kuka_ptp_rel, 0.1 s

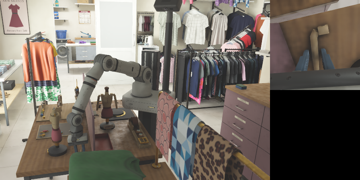R joints 18 65 82 7 37 127, 629 -172 16, -5 9 -99, 48 -87 -10, 29. Torso joints 607. Base. Camera 1667 555 786, -90 -34 -29, -36 93 2

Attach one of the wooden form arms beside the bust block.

GRIP(0.3)
